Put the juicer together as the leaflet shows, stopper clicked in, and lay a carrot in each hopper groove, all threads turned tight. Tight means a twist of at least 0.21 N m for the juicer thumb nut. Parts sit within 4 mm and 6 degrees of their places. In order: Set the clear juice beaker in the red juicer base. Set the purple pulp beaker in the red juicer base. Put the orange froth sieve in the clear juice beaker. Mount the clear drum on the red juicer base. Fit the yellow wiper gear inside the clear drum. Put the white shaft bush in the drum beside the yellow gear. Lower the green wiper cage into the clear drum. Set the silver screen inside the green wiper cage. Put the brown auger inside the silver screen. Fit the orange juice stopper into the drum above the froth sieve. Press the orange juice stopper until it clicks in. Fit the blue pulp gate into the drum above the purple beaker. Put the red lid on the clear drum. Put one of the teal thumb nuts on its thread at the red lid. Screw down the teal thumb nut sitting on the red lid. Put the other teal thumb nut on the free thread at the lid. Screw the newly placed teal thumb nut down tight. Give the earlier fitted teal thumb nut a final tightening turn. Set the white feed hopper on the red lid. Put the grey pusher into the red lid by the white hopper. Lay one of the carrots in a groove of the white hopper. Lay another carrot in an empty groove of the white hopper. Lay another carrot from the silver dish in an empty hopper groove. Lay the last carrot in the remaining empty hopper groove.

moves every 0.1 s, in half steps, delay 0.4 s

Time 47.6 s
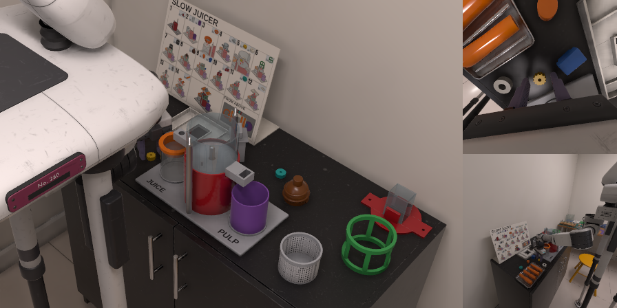C540 R455812607499600499586501551042e380717572

R500500500
hold
hold
hold
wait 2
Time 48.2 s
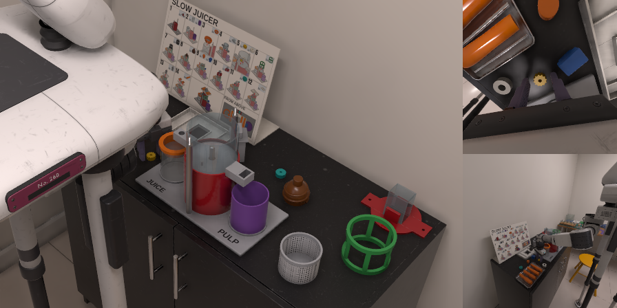C540 R455813607499600499586501551040e380717572

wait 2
R500472500
R500442500500504500500
R501422498500520500500
R504420495500540500500
R507428492500558500500
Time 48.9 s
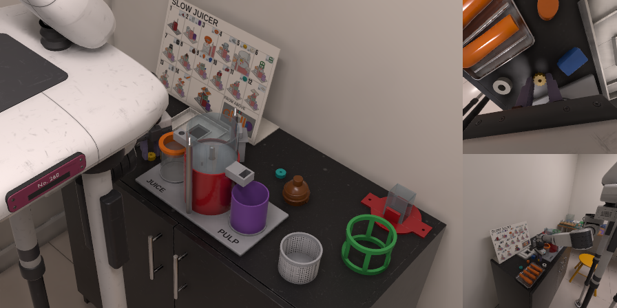C540 R455812607499600499586501551025e380717572

R508440491500568500500
R509446489500574500500
R509450489500576500500
R509452489500574500500
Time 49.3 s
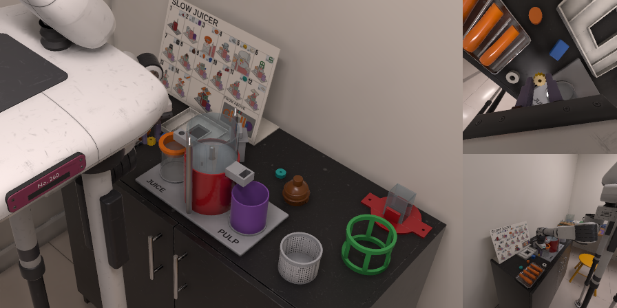C540 R455796607499600500594501533025e379709569

R510454485500574500500
R513456482500574500500
R514458480499574502500e500498500
R518460479499574502500
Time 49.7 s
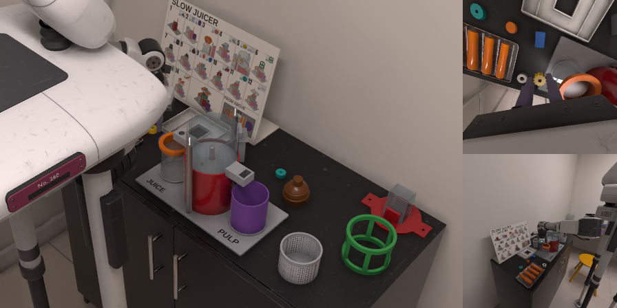C540 R457785604499600500598501480025e379703567

R521460476498576499500
R522462474498576499500
R521462473500574500500
R523464473500574500500
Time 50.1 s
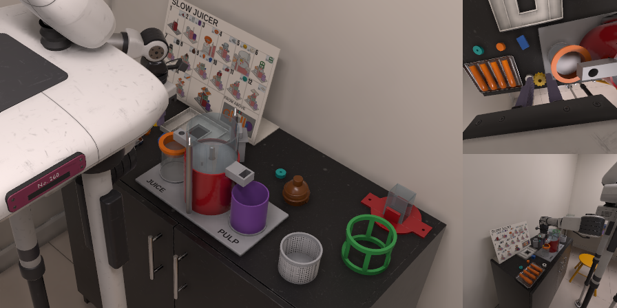C540 R460775601499600500574501433025e379701565

R523464473499574502500
R523462473499574502500
R522462471500574500500
R522462471500574500500
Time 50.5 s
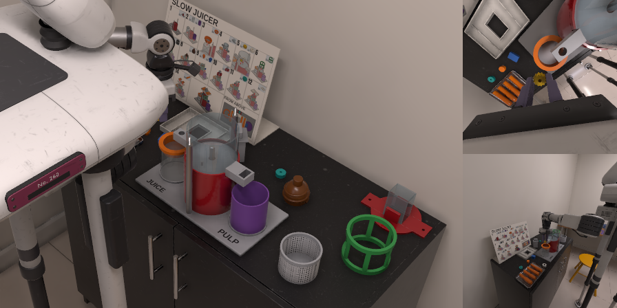C540 R465767595499600500528500404025e379701566

R522462471500574500500
R525462471500574500500
R525464471500574500500
R525466471499574502500
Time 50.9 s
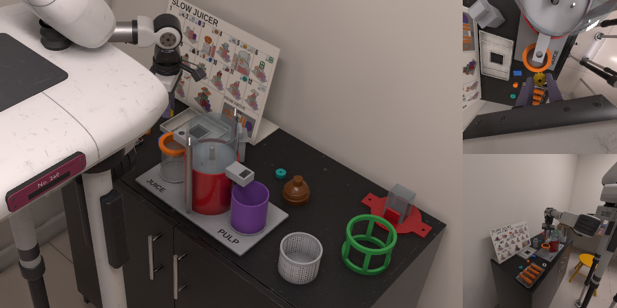C540 R469760590499600500480500402025e382701569

R523468470499574502500
R525470468500574500500
R527474465500574500500e528490519
R531478464500574500500e528474513
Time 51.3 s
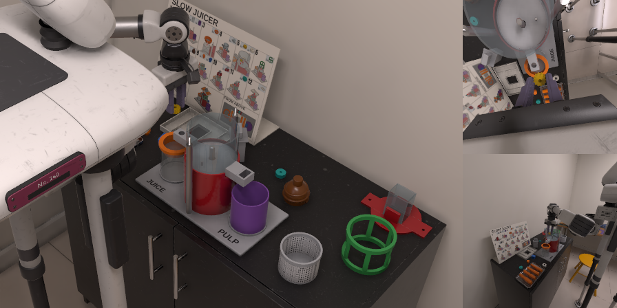C540 R475751583499600501428500431025e385702573

R531480464500574500500e534486519
R530482462499574502500e541506530
R531484461497574500500e545508531
R533486462500574500500e540482518
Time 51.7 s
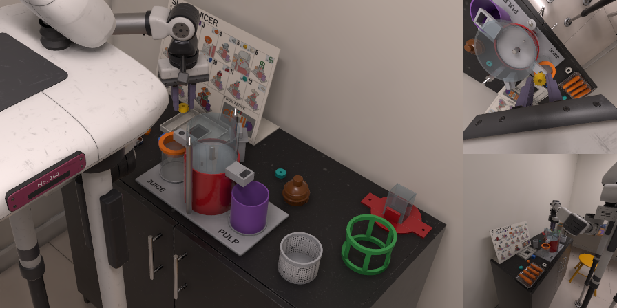C540 R480745576499600501402499479025e391703577

R533492462500572500500e539480515
R526510467500558500500
R517530477498542499500
R509544489498522499500
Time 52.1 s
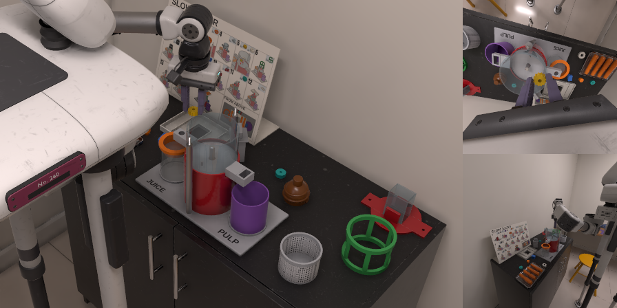C540 R486742569499600500403499526025e399702583

R504546495
R500532497
hold
hold
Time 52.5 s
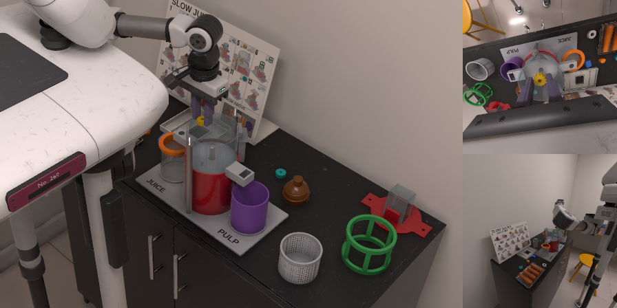C540 R491743563500600501423499564025e406702586

hold
R500512503
R500528503
R500544500
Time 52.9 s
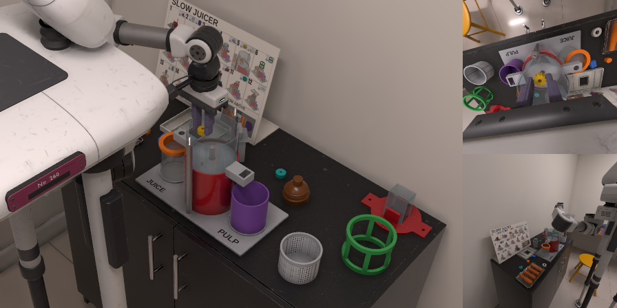C540 R492750562500600500425500566025e406705588

R498554499
R498558499
R500558500
R500556500
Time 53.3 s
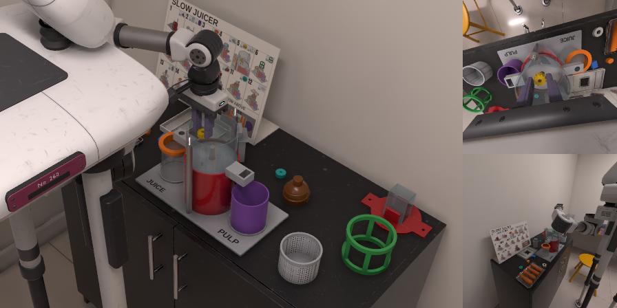C540 R492753562500600500425500566025e406707588

R500550500
R500538500
R500524500
R500518500
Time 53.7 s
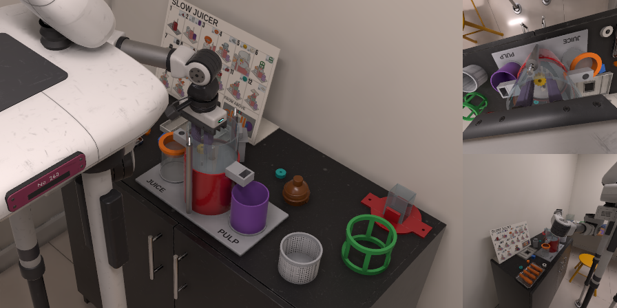C540 R492766562500600500425500566025e406713589

R500516500
R500510500
R500504500
hold
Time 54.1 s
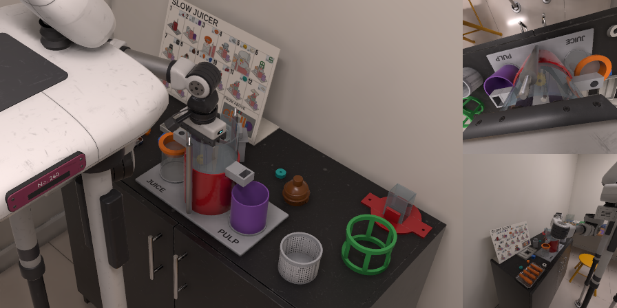C540 R492773562500600500425500566025e406717589

hold
R500500500500500500510
R500500500500500500509
hold
hold
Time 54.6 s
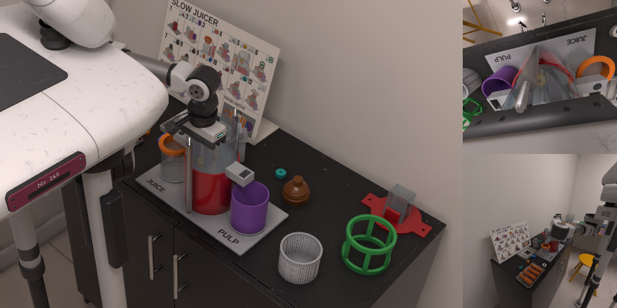C540 R492775562500600500425500566025e406718589

hold
hold
hold
hold
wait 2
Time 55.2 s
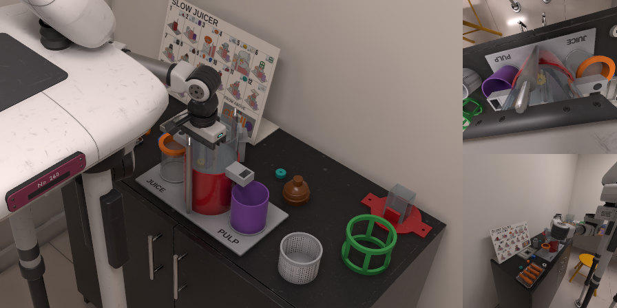C540 R492775562500600500425500566034e406718589

hold
R500472500
R500442500
R500420500
R500412500
R502410501
R497412503499498502509
R478424513499492502500e479462479
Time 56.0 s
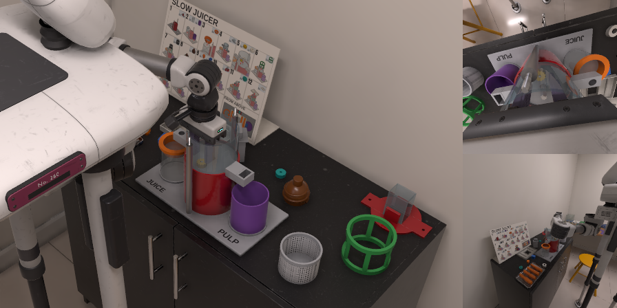C540 R492770562500600500425500566034e406715589

R457440529500484500500e449472464
R434476546500476500500e416474441
R418512556500470500500e401496431
R415540556500468500500e408524435
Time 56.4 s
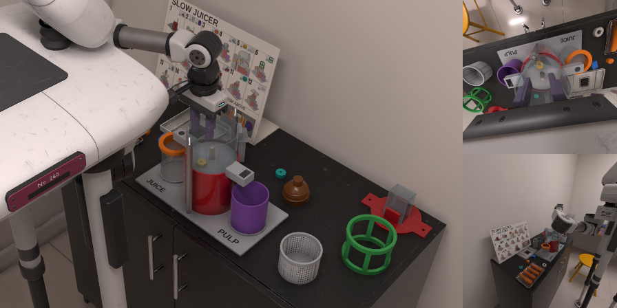C540 R492751562500600500425500566034e406706588

R422558551500470500500
R430572548502474501500
R437580543502476501500
R441586541502478501500
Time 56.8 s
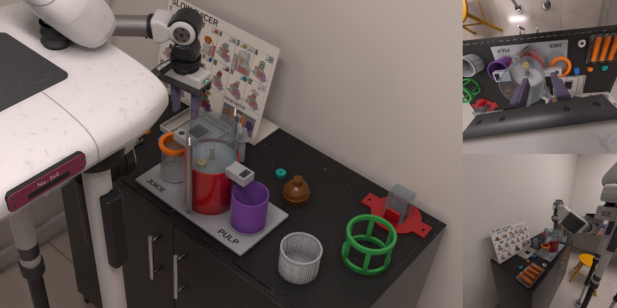C540 R479745571500600500415500553043e390702577

R442588540500478500500
R443588538500478500500
R445588537500480500500
R449590535502482501500
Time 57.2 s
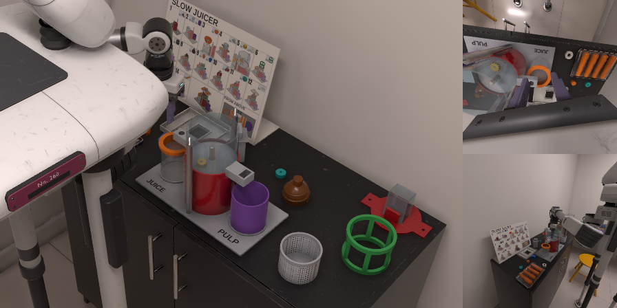C540 R463759581500600500406500535043e375713566

R450594534502482501500
R454594532502482501500
R457590529500484500500
R465574523500488500500
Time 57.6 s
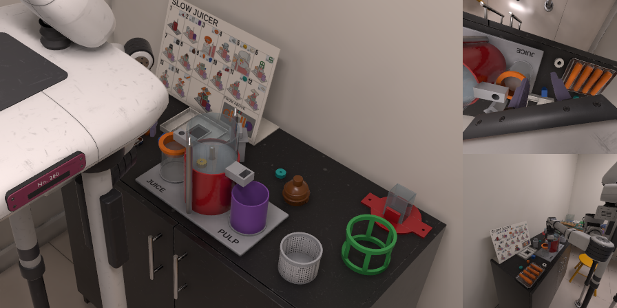C540 R453776588500600500402500521043e367724556

R474554518502490501500
R487528510502494501500
hold
hold
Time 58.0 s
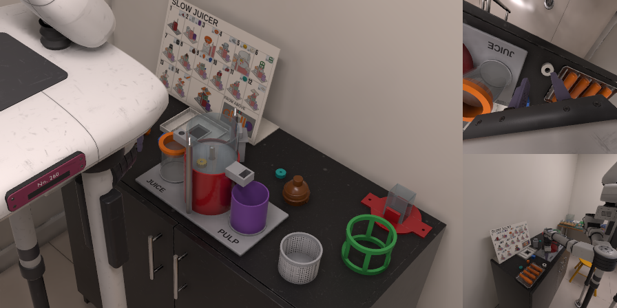C540 R441798595499600499400500507043e364733550

R501500498
R500504500
R502514501
R502526501
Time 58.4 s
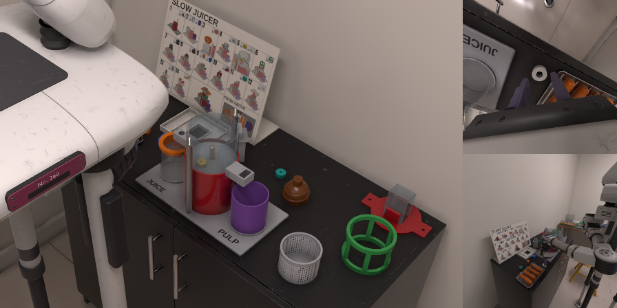C540 R438805598499600500400499503043e363736548

R500532500
R500528500
R500516500e500514497
hold
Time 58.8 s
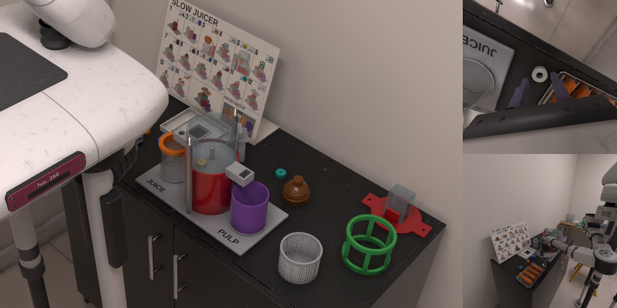C540 R438807598499600500400499503043e364737549

hold
R500500500500500500484
R500500500
hold
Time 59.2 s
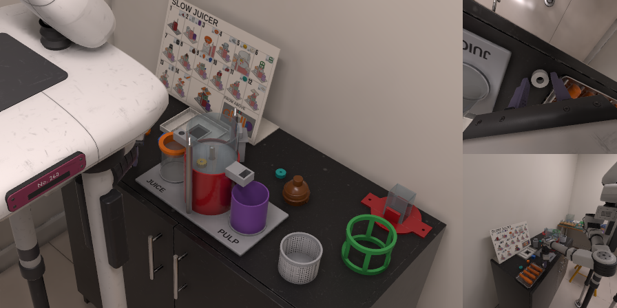C540 R438812598499600500400499503043e364740549

hold
hold
hold
hold
hold
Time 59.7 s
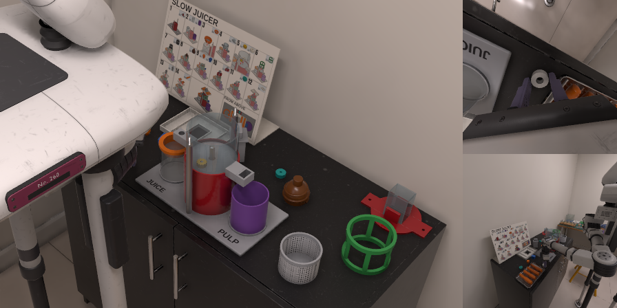C540 R438812598499600500400499503033e364740549

R503472500
R508444497500502500500
R520420489500504500500
R534410482500506500500e509466521
R544406480500508500500e511460528
R549408476498508499500e520460535
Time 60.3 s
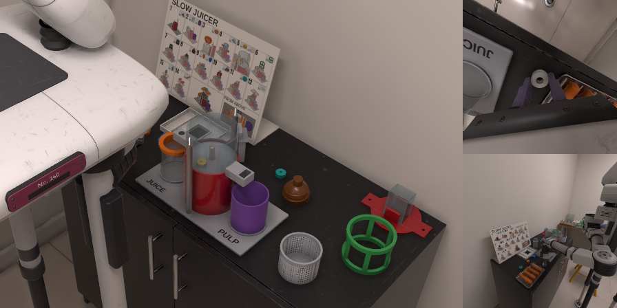C540 R439808598499600500400499503033e364739549

R553408475498508499500
R555406473500510500500
R557412470500510500500
R559414471500510500500
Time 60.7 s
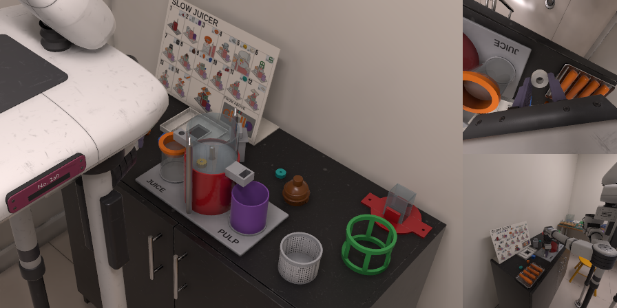C540 R446790594499600500400499508033e365731553

R562414471500510500500
R563414470498510499500
R564418468497510500500
R570426468498512499500
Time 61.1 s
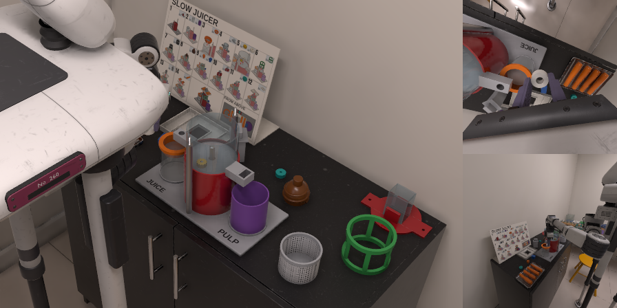C540 R456772589499600501401499513033e371721561

R578436461500514500500
R585446457500514500500
R590456456500514500500
R589468458498514499500
